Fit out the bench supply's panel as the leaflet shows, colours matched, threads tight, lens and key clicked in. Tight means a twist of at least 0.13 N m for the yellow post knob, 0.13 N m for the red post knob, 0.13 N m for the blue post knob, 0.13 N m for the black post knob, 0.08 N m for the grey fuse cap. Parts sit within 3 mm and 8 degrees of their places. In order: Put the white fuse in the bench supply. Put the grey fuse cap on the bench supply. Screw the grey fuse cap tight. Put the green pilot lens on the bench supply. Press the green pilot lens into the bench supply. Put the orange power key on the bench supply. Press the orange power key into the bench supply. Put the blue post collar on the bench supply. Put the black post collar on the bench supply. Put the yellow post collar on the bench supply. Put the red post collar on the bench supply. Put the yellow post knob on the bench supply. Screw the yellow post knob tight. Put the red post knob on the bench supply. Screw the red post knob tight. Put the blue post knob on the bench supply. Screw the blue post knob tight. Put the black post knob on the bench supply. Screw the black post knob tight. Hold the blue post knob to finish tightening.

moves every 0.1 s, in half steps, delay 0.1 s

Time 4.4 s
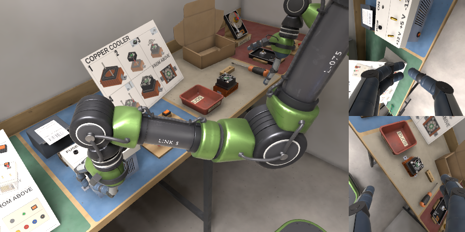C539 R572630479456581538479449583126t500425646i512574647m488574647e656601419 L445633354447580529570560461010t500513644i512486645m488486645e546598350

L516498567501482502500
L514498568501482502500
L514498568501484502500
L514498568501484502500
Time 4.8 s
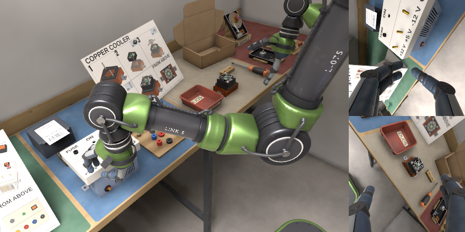C539 R572630479455581538479449583126t500425646i512574647m488574647e656601418 L447633365444579524573561469017t500517645i512484646m488484646e549599353

L514498568501484502500
L514498568501482502500
L514498568503482501500
L514498568502482499500
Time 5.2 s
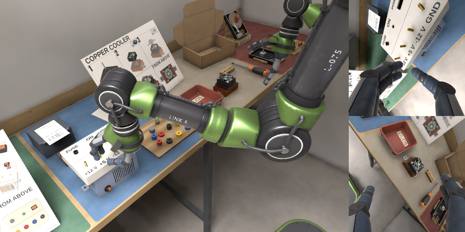C539 R572630479455581538479449583126t500425646i512574647m488574647e656601419 L449633375441579518575562476017t500518645i512484646m488484646e551599355

L514498568502482499500
L513498566500484500500
L513498566500484500500
L513498566499484498500
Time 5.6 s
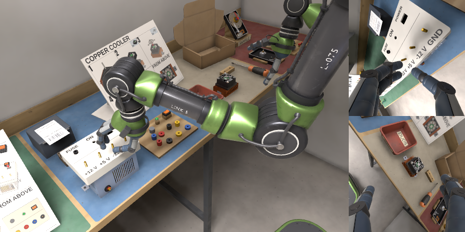C539 R572630479455581538479449583126t500425646i512574647m488574647e656601418 L450633384440579513577561482017t500518645i512484646m488484646e551599357

L512498568501482497500
L512498568501482497500
L514498568501482497500
L513500566501482497500
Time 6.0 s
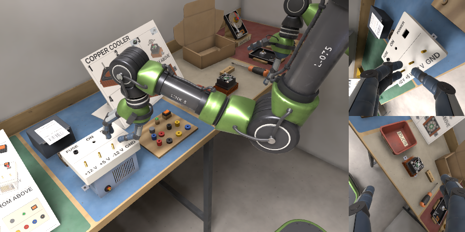C539 R572630479455581538479449583126t500425646i512574647m488574647e656601418 L452633396440580507579560491017t500518645i512484646m488484646e548598361

L513500566500484496500
L512504566500484496500
L512504568500484494500
L512506568501482491500
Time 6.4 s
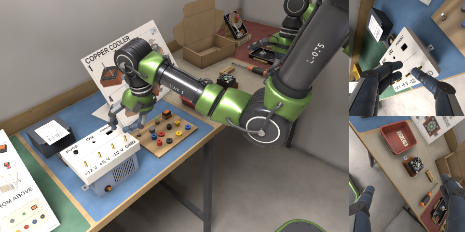C539 R572630479455581538479449583126t500425646i512574647m488574647e656601418 L454633407442581501581558498017t500518645i512484646m488484646e545597365

L513508566500482489500
L511510565502482488500
L513514564501482487500
L510518563503482486500
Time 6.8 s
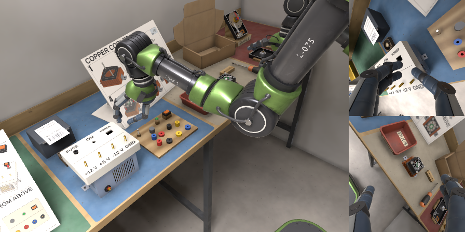C539 R572630479455581538479449583126t500425646i512574647m488574647e656601418 L455635417447585496584553506017t500518645i512484646m488484646e541595371

L511522560503482486500
L511526560503484486500
L510532556503484486500
L508536553503484486500
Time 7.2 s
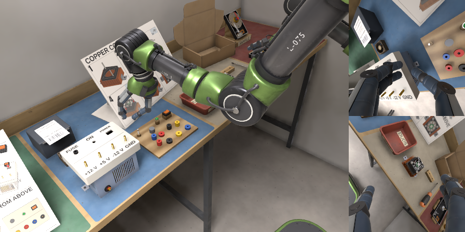C539 R572630479455581538479449583126t500425646i512574647m488574647e656601418 L457640426454588492587547515017t500518645i512484646m488484646e536591377

L509542548504482483500
L508546542505482481500
L505552535509482475500
L504556526511484470500
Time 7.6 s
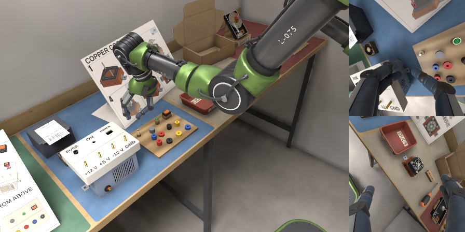C539 R572630479455581538479449583126t500425646i512574647m488574647e656601418 L458647434464593489589537525017t500518645i512484646m488484646e531587382

L500554517513482467500
L499546509512482465500
L499536503514484464500
L500526500514488466500
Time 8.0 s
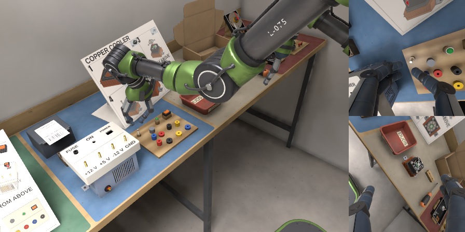C539 R572630479455581538479449583126t500425646i512574647m488574647e656601418 L458656436483598493592519535017t500518645i512483646m488483646e521581385

L502514499512492476500
hold
hold
L504498499
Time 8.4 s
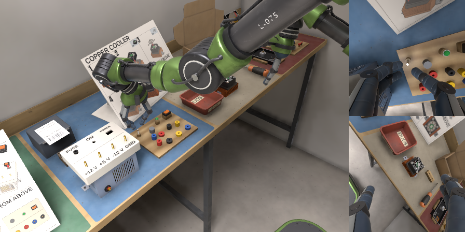C539 R572630479455581538479449583126t500425646i512574647m488574647e656601418 L458658436493600497592507539017t500518645i512483646m488483646e516577386

hold
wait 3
R504498499 L504496499
hold
L506496498
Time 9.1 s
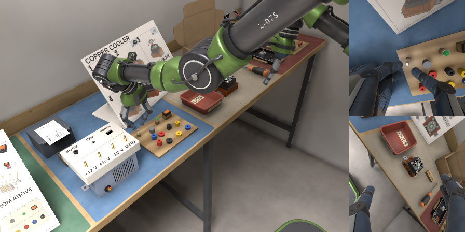C539 R572630479455581538479449583126t500425646i512574647m488574647e656601418 L458658436493600497592507539017t500518645i512483646m488483646e516577386

hold
hold
hold
L502506495
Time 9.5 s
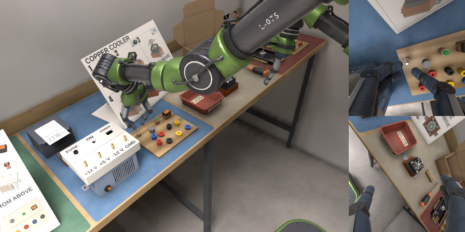C539 R572630479455581538479449583126t500425646i512574647m488574647e656601418 L458657436493600497592507539017t500518645i512483646m488483646e516577386

L503516492
L501526493
L502530495
L503528497
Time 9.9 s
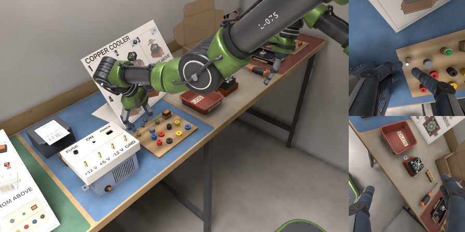C539 R572630479455581538479449583126t500425646i512574647m488574647e656601418 L458660435494600497592507539017t500518645i512483646m488483646e516577386

L502524499
L504518499
L504512499
hold
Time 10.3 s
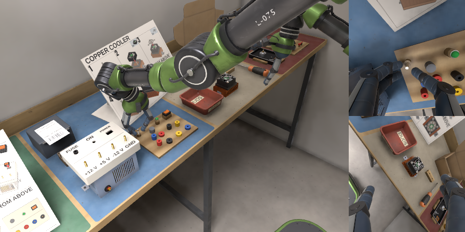C539 R572630479455581538479449583126t500425646i512574647m488574647e656601418 L458665435494600497592507539017t500518645i512483646m488483646e513574387

L502500499
hold
hold
hold
